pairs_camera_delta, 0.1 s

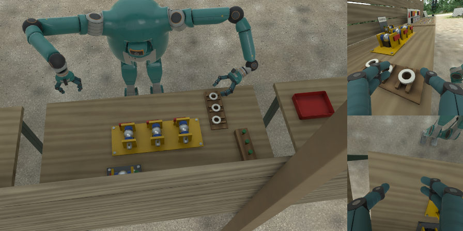R -541 -137 1616, -2 49 87, 95 -25 17, 66, tips 0 -42 146, 12 41 147, -12 41 147. L 266 -156 1790, -81 59 3, -48 -69 54, 63, tips 0 41 145, 12 -40 146, -12 -40 147. Base. Camera 1558, 2 -49 -87

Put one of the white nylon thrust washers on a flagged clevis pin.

R: position x=+0 y=+0 z=+0 grip=-1 thumb thumb_x=+0 thumb_y=+0 thumb_z=+0 index index_x=+0 index_y=+1 index_z=+0 middle middle_x=+0 middle_y=+1 middle_z=+0 | L: position x=+0 y=+3 z=+6 rotation rx=+0.4 ry=-0.9 rz=+0.3 grip=+1 thumb thumb_x=+0 thumb_y=+0 thumb_z=+0 index index_x=+0 index_y=+0 index_z=+0 middle middle_x=+0 middle_y=+0 middle_z=-1 | base forward=+0 left=+0 turn_left=+0.0
